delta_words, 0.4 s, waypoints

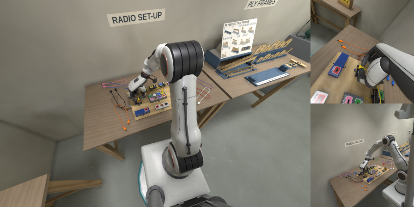R -132 644 504, 4 99 -14, -96 0 -28, 0, tips 25 51 154, 26 81 157, 9 64 89, -14 61 80, -31 59 72. Base. Camera 714, 0 81 58, 100 0 0

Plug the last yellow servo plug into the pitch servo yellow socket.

R left 8 down 30 near 22 tipnear 4 ccw 4 tipright 1 open 1t501507497i501492496m500500501r500500500l501500501 B500500500
